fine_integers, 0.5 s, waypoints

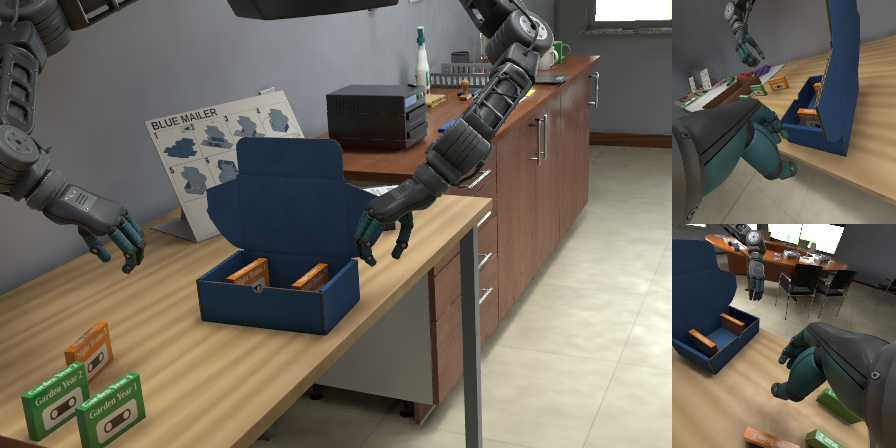R 331 -540 200, -28 26 -93, 68 73 0, 32, tips 15 23 124, 21 71 125, 4 71 125, -13 71 122. L 393 -116 123, -19 -13 -97, 10 98 -15, 40, tips 15 -19 124, 21 -74 125, 4 -74 125, -13 -75 122. Base. Camera 1626 -815 644, -85 43 -31, 47 88 -7
33120,-53978,20024,-10162,-25797,-2000,3246,1517,2327,12424,2129,7058,12511,390,7088,12502,-1253,7070,12169,39342,-11629,12328,-1711,-29502,2098,4034,1478,-1894,12413,2107,-7450,12504,443,-7406,12488,-1260,-7476,12170,0,0,0

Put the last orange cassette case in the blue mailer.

29877,-60285,19265,-10103,-25860,-1867,3251,1505,2259,12406,2130,7095,12530,398,7026,12517,-1227,7071,12151,39311,-11623,12319,-1711,-29488,2096,4080,1475,-1933,12367,2137,-7484,12493,477,-7418,12488,-1258,-7512,12194,3,2,-4
